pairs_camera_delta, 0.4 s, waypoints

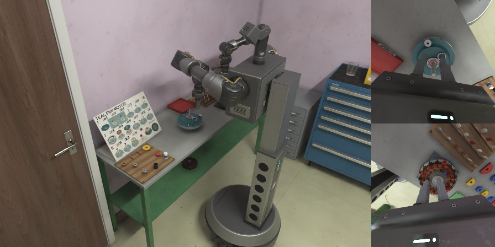R 287 -297 2154, 0 84 54, -18 -54 82, 19. L 89 -122 1950, -1 84 55, -10 55 -83, 34. Base. Camera 1121, 0 -84 -55

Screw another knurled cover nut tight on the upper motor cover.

R: position x=-1 y=+0 z=+0 rotation rx=+0.0 ry=+0.0 rz=+0.0 | L: position x=-66 y=+40 z=-69 rotation rx=-0.4 ry=-21.2 rz=-14.3 grip=+7 | base forward=+0 left=+0 turn_left=+0.0
